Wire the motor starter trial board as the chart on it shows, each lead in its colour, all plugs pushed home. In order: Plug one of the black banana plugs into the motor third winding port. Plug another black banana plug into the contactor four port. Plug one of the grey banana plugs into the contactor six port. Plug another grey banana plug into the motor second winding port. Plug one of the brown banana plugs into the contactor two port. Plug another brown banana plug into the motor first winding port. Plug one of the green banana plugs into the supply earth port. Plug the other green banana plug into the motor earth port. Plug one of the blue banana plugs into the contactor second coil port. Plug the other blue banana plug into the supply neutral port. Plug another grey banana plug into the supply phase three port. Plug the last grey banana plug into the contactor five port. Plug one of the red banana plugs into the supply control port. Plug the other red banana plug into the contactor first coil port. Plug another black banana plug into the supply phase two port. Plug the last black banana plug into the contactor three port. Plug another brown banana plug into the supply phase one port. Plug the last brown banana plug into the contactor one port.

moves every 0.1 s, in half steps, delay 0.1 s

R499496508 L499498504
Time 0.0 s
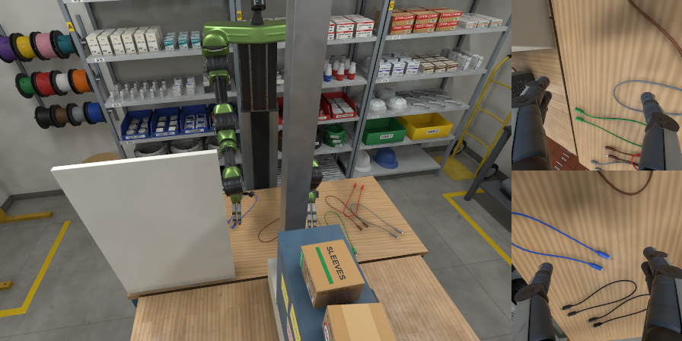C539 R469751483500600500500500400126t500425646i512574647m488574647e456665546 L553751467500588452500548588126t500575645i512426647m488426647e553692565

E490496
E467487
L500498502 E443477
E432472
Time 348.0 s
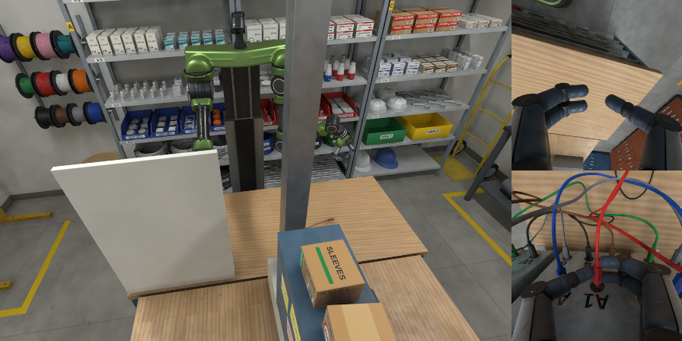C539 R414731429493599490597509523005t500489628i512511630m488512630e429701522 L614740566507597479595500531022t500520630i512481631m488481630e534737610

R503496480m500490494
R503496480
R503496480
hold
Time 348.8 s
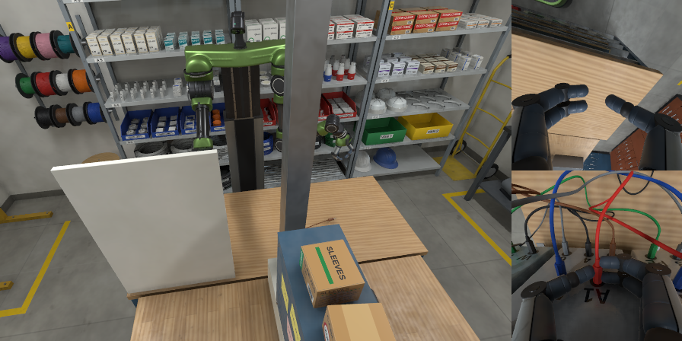C539 R414731427493599490597509523005t500489628i512511630m488512630e429698520 L614740566507597479595500531022t500520630i512481631m488481630e535737610

hold
R500496500
hold
hold
R500496500t500510494i500491495m500491496 L494502492490496502500
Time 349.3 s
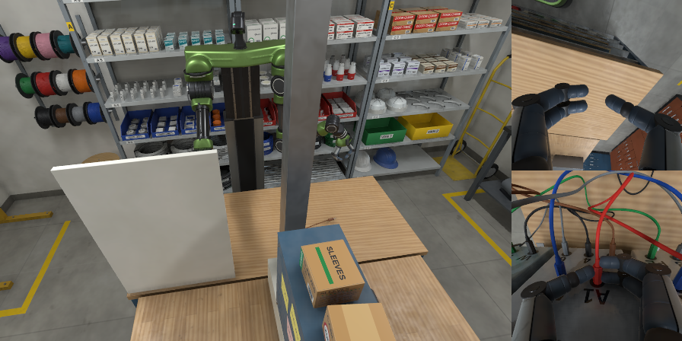C539 R414731427493599490597509523005t500489628i512511630m488512630e429699520 L614740566507597479595500531022t500520630i512481631m488481630e534737610

Rt500503497i500497497m500497498 L489504480476490505500
R500494502t500494500i500505499m500504500 L481508461456478511500
Rt500492501i500507500m500507500 L474512443438470518500
R500494504t500492502i500507501m500507501 L468518429429460526500
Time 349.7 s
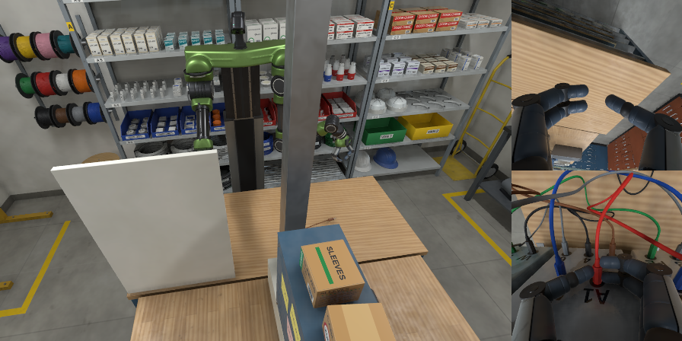C539 R415731427493599490597509523008t500487628i512512630m488513630e429699520 L613741563506595468593506536022t500520630i512481631m488481630e533737611

R498494508m500504501 L464520423423454532500
R498492514t500498500i500502500 L462520419423450540500
R497488520 L460520417427448548500
R497482530 L460520415434446554500
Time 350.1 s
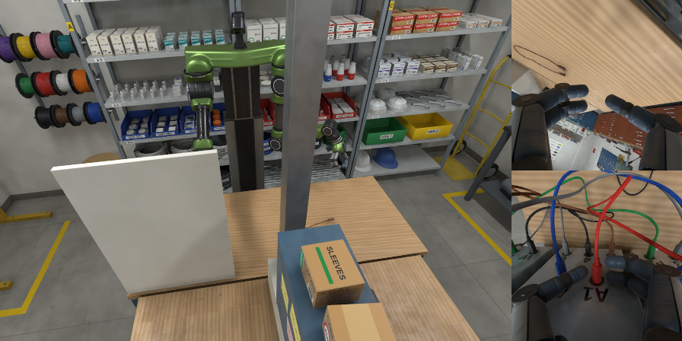C539 R415730428493599490597509523022t500480630i512519631m488519631e429700521 L607744549504574433578539548022t500520630i512481631m488481630e525737615

R495476540 L459520413440444560500
R494468554 L459520411448444566500
R492464568 L459520411456442569500
R490458582 L457518413464442571500
